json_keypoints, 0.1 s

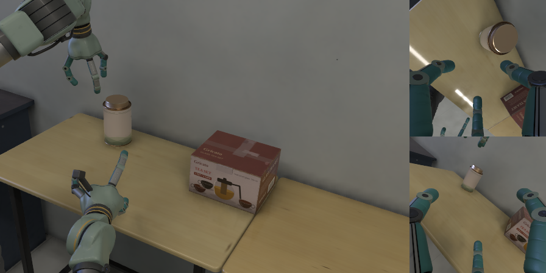R 456 267 131, 26 96 -8, 97 -26 0, 136, tips 0 -76 146, 66 38 147, -65 38 147. L 456 605 252, 15 13 -98, 75 63 20, 84, tips 0 50 147, 43 -25 147, -43 -26 147. Camera 363 -625 749, 31 82 -48, 95 -31 7
{"right": {"points": [424.9, 151.7, 140.3, 380.9, 287.5, 131.3, 531.4, 246.8, 131.2], "thumb": [0.0, -76.3, 146.5], "index": [66.2, 38.0, 146.8], "middle": [-65.0, 38.2, 146.9]}, "left": {"points": [438.4, 589.0, 370.0, 495.0, 637.8, 262.6, 417.0, 571.9, 242.1], "thumb": [0.0, 49.7, 146.9], "index": [43.4, -25.0, 146.6], "middle": [-43.5, -25.5, 146.6]}}

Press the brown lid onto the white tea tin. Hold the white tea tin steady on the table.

{"done": true}
